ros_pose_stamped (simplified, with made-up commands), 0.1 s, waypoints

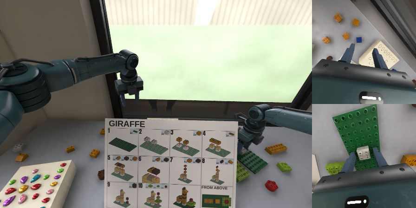R 537 -384 766, 0 -1 -100, 49 -87 1, 51. L 637 148 950, 19 10 -98, 50 -87 1, 52. Base. Camera 119 4 1256, 85 4 -52, 4 -100 0
right_pose: {position: {x: 0.5375, y: -0.3838, z: 0.7656}, orientation: {x: 0.967, y: 0.256, z: 0.000, w: 0.004}}
right_gripper: {position: 0.0514}
left_pose: {position: {x: 0.6372, y: 0.1484, z: 0.9499}, orientation: {x: -0.961, y: -0.255, z: -0.105, w: 0.025}}
left_gripper: {position: 0.0520}
base: {forward: 0.0000, left: 0.0000, turn_left: 0.000}

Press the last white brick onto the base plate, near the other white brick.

right_pose: {position: {x: 0.5373, y: -0.3835, z: 0.8069}, orientation: {x: 0.966, y: 0.258, z: 0.001, w: 0.004}}
left_pose: {position: {x: 0.6220, y: 0.1997, z: 0.9374}, orientation: {x: -0.961, y: -0.256, z: -0.105, w: 0.025}}
base: {forward: 0.0004, left: 0.0001, turn_left: 0.000}
